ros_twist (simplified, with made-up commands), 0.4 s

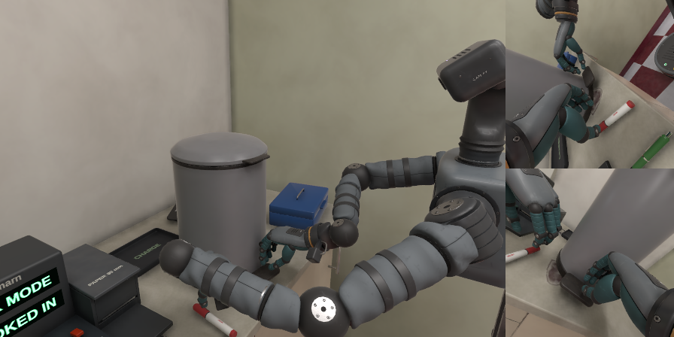R 456 134 81, 44 4 -90, 90 -2 44, 8, tips 15 36 124, 21 58 125, 4 59 125, -13 60 122, -28 61 109. L 502 301 77, 32 -14 -94, 20 98 -8, 42, tips 15 -19 124, 21 -75 125, 4 -75 125, -13 -76 122, -27 -78 110. Camera 89 795 594, 50 -80 -32, -85 -53 -1

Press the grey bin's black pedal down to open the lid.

right_twist: {linear: {x: 0.001, y: 0.001, z: -0.003}, angular: {x: 0.00, y: 0.00, z: 0.00}}
right_gripper: {position: 0.008}
right_thumb: {thumb_x: 0.000, thumb_y: 0.000, thumb_z: 0.000}
right_index: {index_x: 0.000, index_y: 0.000, index_z: 0.000}
right_middle: {middle_x: 0.000, middle_y: 0.000, middle_z: 0.000}
right_ring: {ring_x: 0.000, ring_y: 0.000, ring_z: 0.000}
right_little: {little_x: 0.000, little_y: 0.000, little_z: 0.000}
left_twist: {linear: {x: 0.003, y: 0.006, z: 0.002}, angular: {x: 0.01, y: -0.01, z: -0.05}}
left_gripper: {position: 0.042}
left_thumb: {thumb_x: 0.000, thumb_y: 0.000, thumb_z: 0.000}
left_index: {index_x: 0.000, index_y: 0.000, index_z: 0.000}
left_middle: {middle_x: 0.000, middle_y: 0.000, middle_z: 0.000}
left_ring: {ring_x: 0.000, ring_y: 0.000, ring_z: 0.000}
left_little: {little_x: 0.000, little_y: 0.000, little_z: 0.000}
